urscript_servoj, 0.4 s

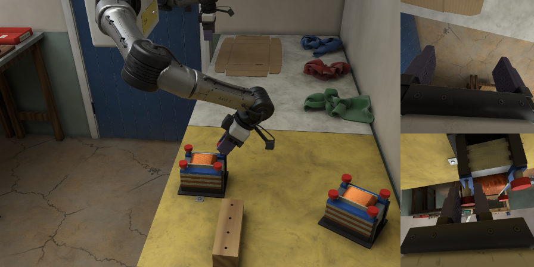R joints 79 64 -108 90 100 -92 -154, 400 -453 116, -54 2 -84, -4 -100 0, 23. L joints -18 62 8 144 64 -104 44, 263 364 179, 0 0 -100, 0 -100 0, 94. Torso joints 401. Base. Camera 488 -1437 793, -13 83 -54, 99 13 -4
servoj([1.3818, 1.1247, -1.8803, 1.5638, 1.7499, -1.6032, -2.6939]) # right
rq_move(193) # right
servoj([-0.3217, 1.0791, 0.1366, 2.5127, 1.1184, -1.8189, 0.7709]) # left
rq_move(0) # left
set_torso([0.401])
set_base([0.000, 0.000, 0.0000])

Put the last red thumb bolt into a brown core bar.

servoj([1.3619, 1.1118, -1.8809, 1.5436, 1.7449, -1.5854, -2.7023]) # right
rq_move(255) # right
set_base([0.000, 0.000, 0.0001])
